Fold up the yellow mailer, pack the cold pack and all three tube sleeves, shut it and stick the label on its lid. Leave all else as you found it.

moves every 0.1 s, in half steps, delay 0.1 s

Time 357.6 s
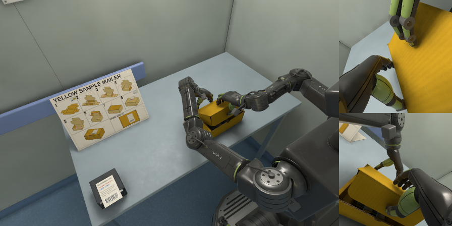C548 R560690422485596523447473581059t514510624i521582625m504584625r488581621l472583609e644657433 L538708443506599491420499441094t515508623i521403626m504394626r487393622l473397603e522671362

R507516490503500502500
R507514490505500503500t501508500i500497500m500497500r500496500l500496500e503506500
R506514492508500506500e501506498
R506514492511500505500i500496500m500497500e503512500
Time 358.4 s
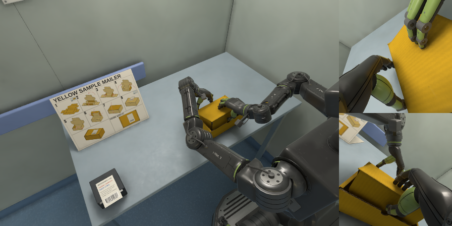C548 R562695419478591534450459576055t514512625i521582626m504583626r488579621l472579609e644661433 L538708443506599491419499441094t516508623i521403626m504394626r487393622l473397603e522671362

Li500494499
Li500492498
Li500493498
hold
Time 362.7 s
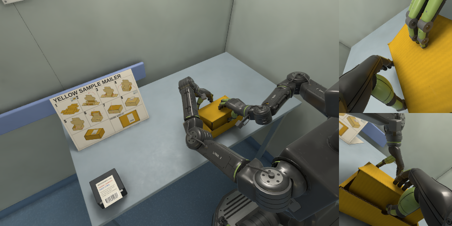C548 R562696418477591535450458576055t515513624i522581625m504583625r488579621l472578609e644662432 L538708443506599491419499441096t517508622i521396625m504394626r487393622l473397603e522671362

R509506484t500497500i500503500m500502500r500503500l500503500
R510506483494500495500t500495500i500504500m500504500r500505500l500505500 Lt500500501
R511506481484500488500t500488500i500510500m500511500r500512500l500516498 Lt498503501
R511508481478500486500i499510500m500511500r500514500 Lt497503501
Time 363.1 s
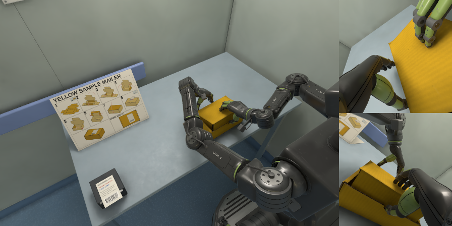C548 R564697415478592533449461577064t514508624i522587625m504588625r488584621l472583609e644663432 L538708443506599491420499441096t518508623i521396625m504394626r487393622l473397603e522671362

R510508483478500486500t501494500i499508500m500509499r500509500 Lt498503500
R508506489479500485500r500502500
R506506492477500484500i499500500e502496501
R504506491476500485500i499498500m500498500e502494501
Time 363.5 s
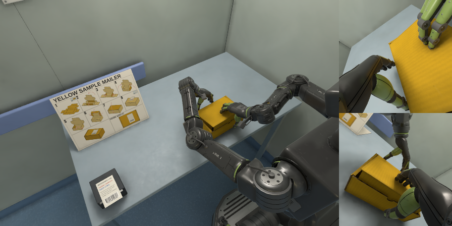C548 R566699412489598517446479582085t515500624i521599625m504601624r488594622l472595607e644664432 L538708443506599491420499441096t516512623i521396625m504394626r487393622l473397603e522671362

R504506491478500486500i500496500m500496501
R505504494487500491500m500495501
R502500497495500497500i501497500m500494501
Rm500494501
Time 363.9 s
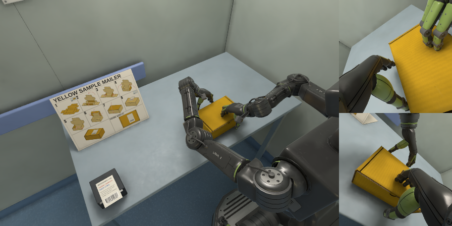C548 R567701410497600505445494583082t515500624i521595625m504599625r488594622l472595607e644663432 L538708443506599491420499441096t516512623i521396625m504394626r487393622l473397603e522671362

hold
Rm500495500
Rm500496500
R501502498
R501506498
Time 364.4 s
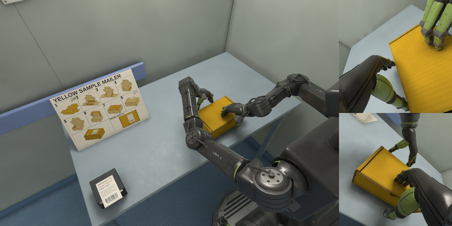C548 R567701410497600505445494583079t515500624i521593625m504594625r488594622l472595607e644663432 L538708443506599491420499441096t516512623i521396625m504394626r487393622l473397603e522671362

R501510498
R501508498
R501510498m500499501
R501512498m500500501
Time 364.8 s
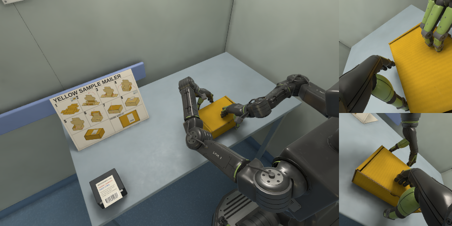C548 R567702410496600506445493583078t515500624i521593625m504593625r488594622l472595607e644664432 L538708443506599491420499441096t516512623i521396625m504394626r487393622l473397603e522671362

R501514498
hold
R502514497m500501502
hold
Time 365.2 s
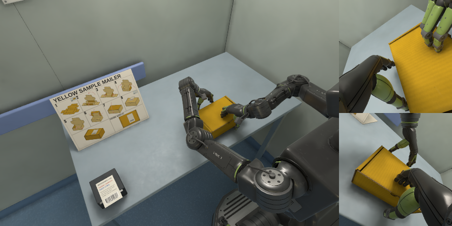C548 R567702410496600507445492583078t515500624i521593625m504593624r488594622l472595607e644664432 L538708443506599491420499441096t516512623i521396625m504394626r487393622l473397603e522671362

R505516496m500502502
hold
R505516496m500502503
R503516495
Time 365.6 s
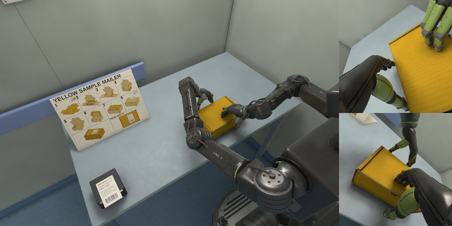C548 R567702410495600507445491583079t515500624i521593625m504594624r488594622l472595607e644664432 L538708443506599492420499441096t516512623i521396625m504394626r487393622l473397603e522671362

R503516495
R505516496m501502502
R506516495m501501502
hold
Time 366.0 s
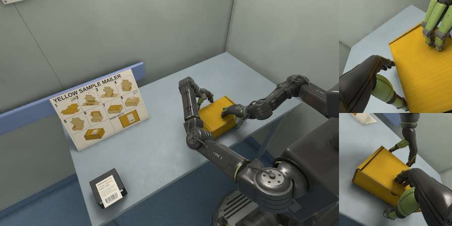C548 R567702409495600507446491583080t515500624i521593625m504596625r488594622l472595607e644665432 L538708443506599491420499441096t516512623i521396625m504394626r487393622l473397603e523671362

hold
R503516495m500499502
hold
Rm500498502
Rm500497502
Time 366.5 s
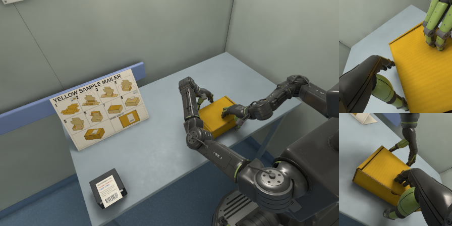C548 R568702409495600508446491583080t515500624i521593625m504597625r488594622l472595607e644665432 L538708443506599491420499441096t516512623i521396625m504394626r487393622l473397603e522671362

hold
Rm500496502
hold
hold
Rm500495502
hold
Rm501494502
hold
hold
Rm500493501
hold
hold
Rm500493502
hold
Rm500492502
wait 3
Rm501491501
hold
hold
Rm500491502
hold
Rm500490502
hold
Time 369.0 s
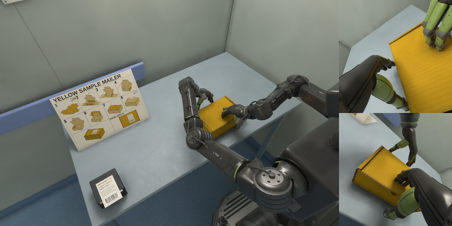C548 R567702410495600508446491583079t515500624i521593625m504596625r488594622l472595607e644665432 L538708443506599491420499441096t516512623i521396625m504394626r487393622l473397603e522671362

hold
hold
hold
hold
Rm500489501
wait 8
Rm501489501
hold
hold
hold
hold
Rm500488501
hold
hold
Rm500488502
hold
hold
hold
Rm500488501
hold
hold
hold
hold
hold
hold
hold
Rm500488500
hold
hold
hold
hold
hold
hold
hold
Rm501488501
hold
hold
Rm500488502
hold
hold
hold
Rm500487501
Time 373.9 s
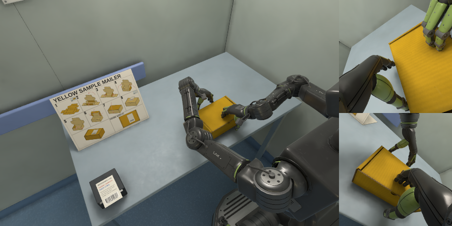C548 R567702410495600508446491583079t515500624i521593625m504595625r488594622l472595607e644665432 L538708443506599491420499441096t516512623i521396625m504394626r487393622l473397603e522671362

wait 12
R507512493 L492460504500498500500t499490502i500505501m500506500r500506500l500505503
R507506493 L484424508500494500500t499484502i500512501m500512500r500512500l500510505
R506502492 L480420498504482501500t500486501m500511500r500511500l500510505
R506498492m500488500 L476438478507470500500t500491500i500506499m500511500r500511500l500511503
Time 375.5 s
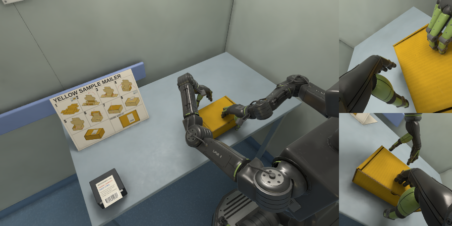C548 R568702409496600507445492583078t515500624i521593625m504593626r488594622l472595607e644664432 L536698444506600492422500438080t515500625i521406627m504403626r487402622l472405607e520666362

R503494492 L473450469510464500500t500492499i500507499m500512500r500511500l500511502
R502486494m500496499 L473456466510464500500t500490499i500509499m500512499r500511500l500513500
R502462497m500504500e495470506 L476466465508464499500t500490500i500510500m500512500r500511500l500512500
R503444502500498500500t500505500i500493500m500493499r500495500l501496502e499444512 L477478466508464499500t500489500i500512500m500512500r500512500l500505500
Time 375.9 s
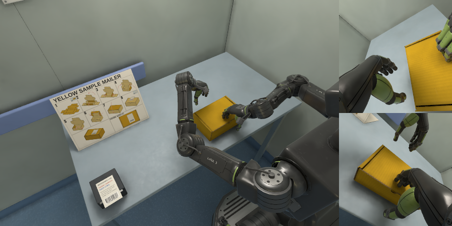C548 R568700408497600505445495584073t515500624i521593625m504584625r488594622l472595607e643662432 L530688438506600501441505420056t515488624i521416625m504418625r487416622l473421609e510671350

R507458517500486500500m500494500e528450515 L480488466508462499500t500490500i500512500m500511500r500512500l500505500
R511482533499472502500t500505500i500493501r500495500l500496501 L480490466507462500500t500496499i500503499m500501499r500506499l500501500
R515494540499466502500t500505500i500494500m500495500r500495500l500493501 L480494466507464500500t501482496i500509498m500505499r500503499l500502500
R515494540500464503500t500505500i500494500m500495500r500495500l500493501 L481492469509464501500t500498500i500503500m500501500r500501500l500501500
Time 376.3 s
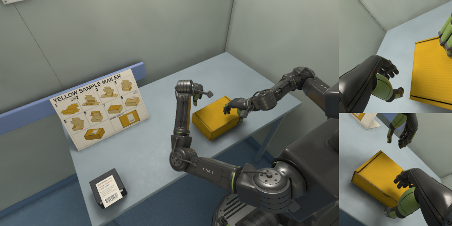C548 R570693413496600504434495575062t515505624i521585625m504579625r488588622l472590609e654655435 L525685431505599509465510407036t515478624i521427625m504427625r487429621l472426609e504677339

R515496540500464503500t500505500i500495500m500495500r500495500l500494500 L480496466509464501500t501484496i499511498m500506499
R514496539500464503500t500505500i500495500m500495500r500495500l500495500 L480496466510464500500t500505502i500498501m500499501
R512496541500466503500t500505500i500495500m500495500r500495500l500496500 L480494466508464499500t500507502i500497501m500500501
R514496542500466503500t500505500i500495500m500495500r500495500l500495500 L479494468507464500500
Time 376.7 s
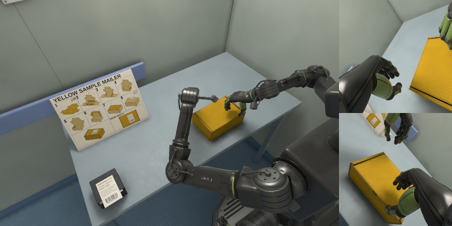C548 R572692422494600503417494555048t515512624i521578625m504571625r488582622l473581609e668655435 L520684425501598518492518402023t516469623i521433625m504430625r487429622l472427609e501681329

R514496542500466503500t500505500i500495500m500495500r500495500l500495500e553492494 L479494468507464500500
R514496542500464503500t500505500i500495500m500495500r500495500l500495500e546486494 L480494466507462500500
R514494542500464503500t500505500i500495500m500495500r500495500l500495500e536490494 L480494466509462501500
R514496542500466503500t500505500i500495500m500495500r500495500l500495500 L479496468509464501500
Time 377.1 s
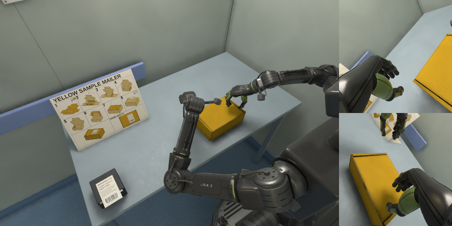C548 R575692431493600501405493532036t515518624i521572625m504565625r488575622l472575609e678653434 L515683418496597523519524405031t515476625i521430625m504430626r487429622l472427609e500683322

R512496541502466504500t500505500i500495500m500495500r500495500l500495500 L479494468507464500500
R512496541503466502500t500505500i500495500m500495500r500495500l500495500 L479494468507464500500
R514496542502466501500t500505500i500495500m500495500r500495500l500495500 L480494466509464501500
R514496542500464503500t500505500i500495500m500495500r500495500l500495500 L480494466510464500500
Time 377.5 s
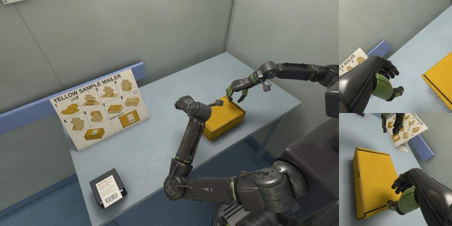C548 R578692441492600500401492507023t515524624i521565625m504559626r488569622l472568609e681654433 L510682411488595528544530415031t515476625i521430625m504430626r487429622l472427609e500685318

R512494541500464503500t500505500i500495500m500495500r500495500l500495500 L480498463512468501500
R512496541502464501500t500505500i500495500m500494500r500495500l500495500 L477504456516472504500
R512496541503464502500t500505500i500495500r500495500l500495500 L476508448524480507500
R512496538503466502500t500505500i500495500r500495500l500495500 L474512440532488511500
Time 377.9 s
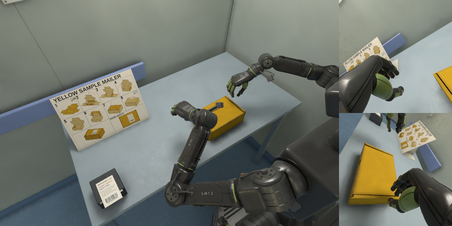C548 R581691450491600497402491480011t516530624i521559625m504552626r488562622l472562609e677656434 L505682403480591535561540431031t515476625i521430625m504430626r487429622l472427609e500689308

R508496523502480501500t499505500i500495500r500495500l500495500 L474516437536490511500e507504370
Rt499505500i500495500r500495500l500494500 L477516436536490511500
Rt500505500i500495500r500495500 L477516436533492512500
Rt500506500r500495500 L476518438533492512500
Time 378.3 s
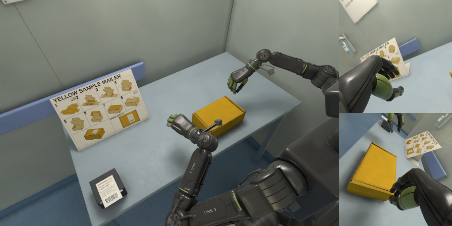C548 R582691454490599497406490468001t515536625i521553626m504550626r488556622l472555609e675656434 L499685390469577555561561449031t515476625i521430625m504430626r487429622l472427609e503688280

Rt500506500r500496500 L476518441535490513500
Rt500502499 L476520441536490511500
R501498498t501509497i499494498m500498499 L474520440536490511500e570518420
Rt502520492i499488495m500495497 L476518441532490511500
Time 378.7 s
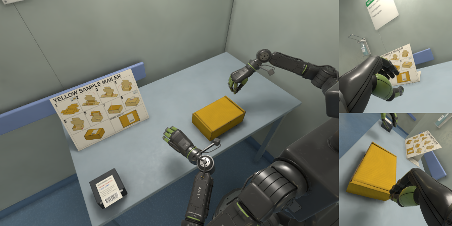C548 R582691454491599497406490469000t515540624i521551626m504550626r488551622l472553609e675656434 L494688379460557571557577471031t515476625i521430625m504430626r487429622l472427609e515689260

Rt504531484i498482491m500492495 L485512462520494507500
Rt503520491i498488494m500495497
Rt503511495i498492496m501497498
Rt502501499i500496499m501500500
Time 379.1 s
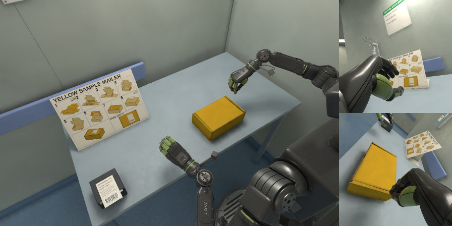C548 R582691454491600497406490469000t513546623i521551626m503549625r488551622l472553609e675656434 L491690372455547576555582482031t515476625i521430625m504430626r487429622l472427609e522691255

Rt501498500i501498499
L502498497
B499502500
B496509501
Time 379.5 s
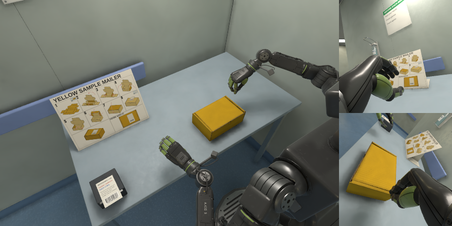C548 R582691454491600497406490469000t514541623i522549625m504549625r488551622l472553609e675656434 L491690372455547576555582482031t515476625i521430625m504430626r487429622l472427609e522691255

B491519502
B486530502
Ri500501500 B481539503
B477547504
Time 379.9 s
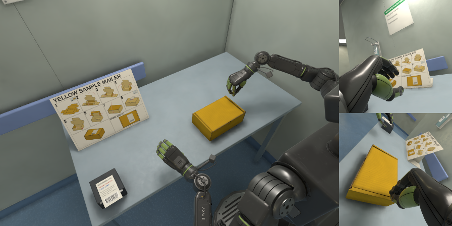C548 R576691446490599496406490468000t514541623i522549625m504549625r488551622l472553609e667656424 L485690364454547576555582482031t515476625i521430625m504430626r487429622l472427609e515691243

Rt500502499 B474553505
B472557505
B471559505
B471560505
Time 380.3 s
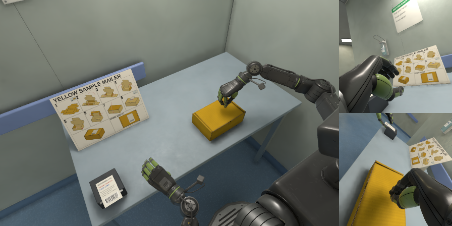C548 R559691423491600497406490467000t513540623i521549625m504549625r488551622l472553609e651656402 L470690340453547575555582483031t515476625i521430625m504430626r487429622l472427609e501691220

Ri501502500 B472560505
B473556505
B475552505
B478546504
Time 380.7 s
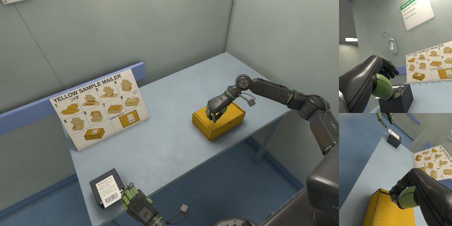C548 R542691399491600497407490465000t513540623i522548625m504549625r488551622l472553609e634656380 L454690314452547574556582484031t515476625i521430625m504430626r487429622l472427609e488691195

B482538503
B486529502
B491519502
L503498505 B496509501
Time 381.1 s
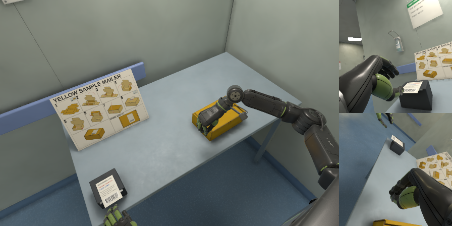C548 R532691384491600497407490464000t513540623i522548625m504549625r488551622l472553609e626656368 L444690298452547574556582485031t515476625i521430625m504430626r487429622l472427609e480691182

hold
hold
hold
hold
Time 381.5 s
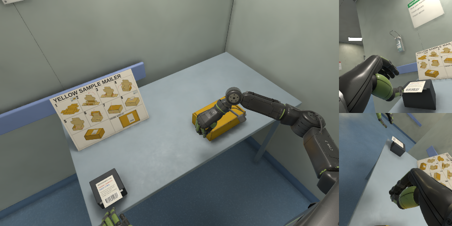C548 R532691384491599496407490465000t513540623i522548625m504549625r488551622l472553609e625656368 L444690298452547574555582484031t515476625i521430625m504430626r487429622l472427609e480691182

hold
hold
hold
hold
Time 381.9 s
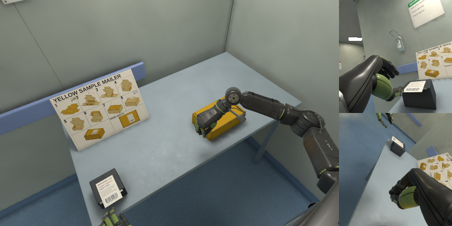C548 R531691383491600496407490464000t513540623i522548625m504549625r488551622l472553609e625656368 L444690298452547574556582485031t515476625i521430625m504430626r487429622l472427609e480691182

L497520510
L491540521500498500500
L487548526
L487544526500498500500e511534531
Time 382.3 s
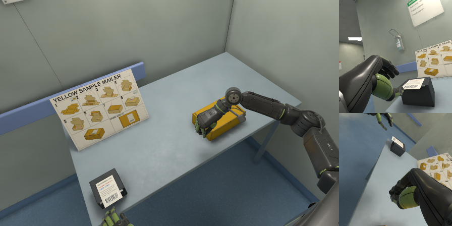C548 R531691383491600496407490464000t513540623i522548625m504549625r488551622l472553609e625656368 L442696301451547573556582485031t515476625i521430625m504430626r487429622l472427609e483698186

L484538530e503528535
L479528537t500495500i500505500m500505500r500505500l500505500e496526540
L477516535t500495499i500502500m500502500e492520539
L480506532t500496500i500504500m500504500r500504500l500504500e488514534
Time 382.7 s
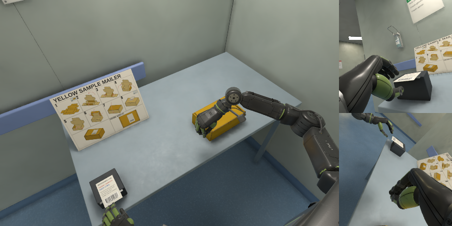C548 R531691383491600496407490464000t513540623i522548625m504549625r488551622l472553609e625656368 L438704308450547573556582485026t515474625i521433625m504433626r487432622l472430609e482703194

L482500529t500495499i500502499m500502499e488510531
L483500525t500501500i500501500m500501500e491508528
L489498514t500501500i500501500e494504518
Le498502506
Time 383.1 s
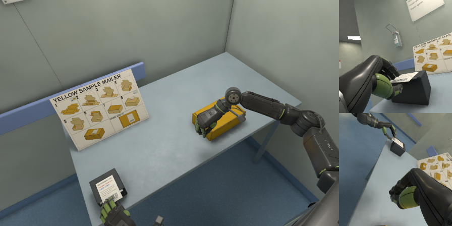C548 R531691383491600496407490464000t513540623i522548625m504549625r488551622l472553609e625656368 L434704314450547573556582485021t515471624i521435625m504435625r487435622l472432609e480705200

hold
Lt500496500i500504500m500506500r500505500l500505500
hold
Lt500496500i500504500m500506499r500506500l500505500
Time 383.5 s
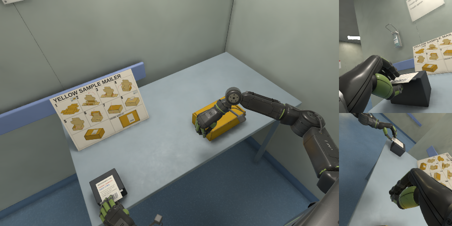C548 R531691383491600496407490464000t513540623i522548625m504549625r488551622l472553609e625656368 L434704314450547573556582485015t515469624i521438625m504439626r487438622l472436609e480705200

Lt500496500i500505500m500506500r500501500l500505500
Lm500505500l500505500
Lt500496500i500505500m500502500l500506500
Lt500499500i500505500m500500499l501506500
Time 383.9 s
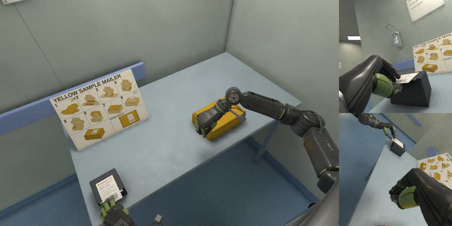C548 R531691383491600496407490464000t513540623i522548625m504549625r488551622l472553609e625656368 L434704314450547573556582485009t515467625i521444625m504443626r487439622l472443609e480705200

L500500500500500500500i500505500
Lt500496499i500501499m500503499r500502499l500503500
Lt500490497i500502498m501504499
Lt501485495i500504497m501506498l500501500
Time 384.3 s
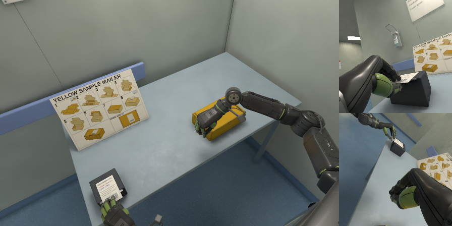C548 R531691383491600496407490464000t513540623i522548625m504549625r488551622l472553609e625656368 L434704314450547573555582485006t515466625i521448624m504442626r487439622l472447609e480705200

Lt501484495
hold
hold
Lt501488496
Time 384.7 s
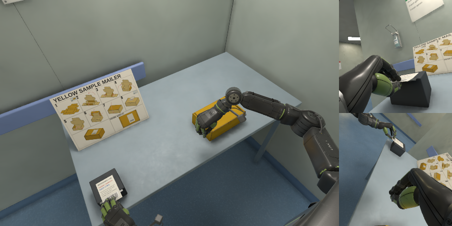C548 R531691383491599496407490464000t513540623i522549625m504549625r488551622l472553609e625656368 L434704314450547573555582485001t515462624i521450623m504442626r487438622l472448609e480705200

Lt501489496
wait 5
L500494497
L501488496
L502484494
L503476492i499503499
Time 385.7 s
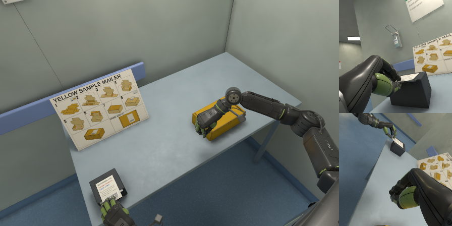C548 R531691383491600496407490464000t513540623i522549625m504549625r488551622l472553609e625656368 L434703314450547573555582485000t516461623i521450623m504442626r487438622l472448609e480704199

L507454488
L510432487t500496499i500503499m500501500e469468488
L511422486i500504499e460460489
L510418487e461458492
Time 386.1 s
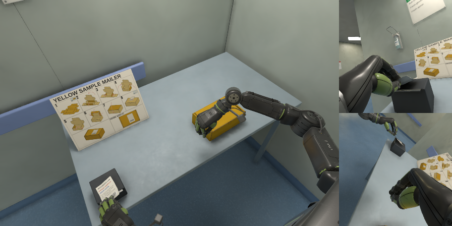C548 R531691383491600496407490464000t513540623i522549625m504549625r488551622l472553609e625656368 L435692312450547573556582485000t516460623i521449624m504446625r487440621l472448609e474698197

L510420487i500505499l500501500e464460494
L510426487t501495498e467462497
L507454491t501494498
hold
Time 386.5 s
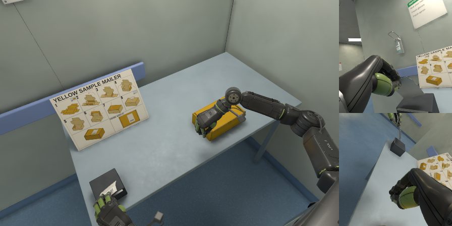C548 R531691383491600496407490464000t513540623i522549625m504549625r488551622l472553609e625656368 L437676309450547573556582485000t516460623i521450624m504445625r487440621l472449609e467691196

L501496498
hold
Li499505498
B502495500
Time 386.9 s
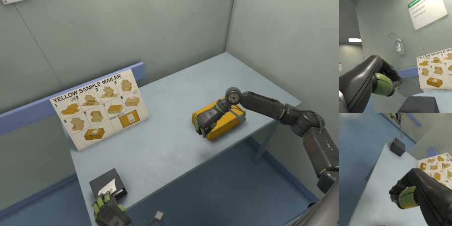C548 R531691383491600496407490464000t513540623i522549625m504549625r488551622l472553609e625656368 L437676309450547573556582485000t516460623i521450624m504445625r487440621l472449609e467691196

B504485500
B507474500
L509496507499500502500 B510463500
L508496506 B513455499
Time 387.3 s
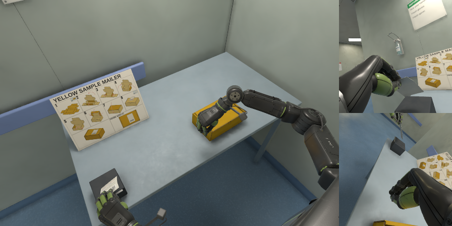C548 R536691389491600497407490464000t513540623i522549625m504549625r488551622l472553609e632656375 L442676315450547573556582485000t515461623i521450624m504445625r487440621l472449609e474691204

Rt501502499 B515447499
B517442500
Ri500501500 B518438500
B518436499
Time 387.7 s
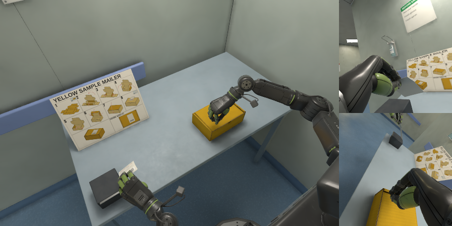C548 R553691407491600496407490465000t514540623i522549625m504549625r488551622l472553609e649656394 L458676334450547573555582485000t515461623i521450624m504445625r487440621l472449609e491691223

B518436499
Lm499500500 B518438500
B517441500
B515446500
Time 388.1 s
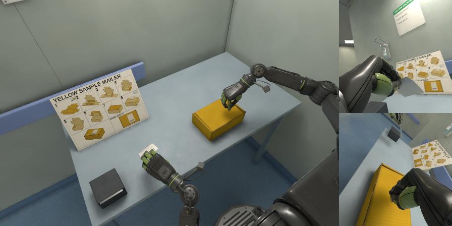C548 R572691429491599496407490465000t514540623i522548625m504549625r488551622l472553609e667656415 L477676355450547573555582485000t515461623i521450624m504445625r487440621l472449609e509691244

B513453499
B511462499
B508472500
Ri500502500 B505483500
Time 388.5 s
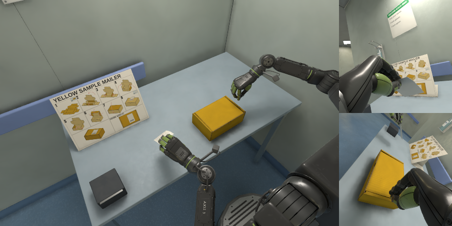C548 R586691444490599496407490465000t514540623i522548625m504549625r488551622l472553609e680656429 L491676371450547573555582485000t515460623i521450624m503445625r487440621l472449609e521691257

B502493500
hold
hold
hold
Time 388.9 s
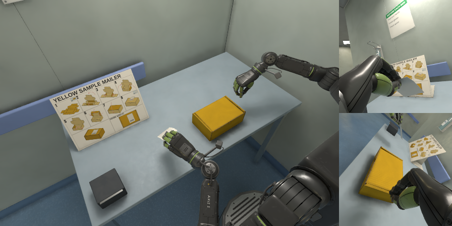C548 R587691446491600496407490465000t514540623i522548625m504549625r488551622l472553609e681656430 L492676372450547573555582485000t515460623i521450624m503445625r487440621l472449609e522691259

hold
R482500536499506504500t500502499 L536496528499502502500
R461500563498510509500 L568496553498502503500t500495499m501500501
R469500549 L582494564498502503500e517564595
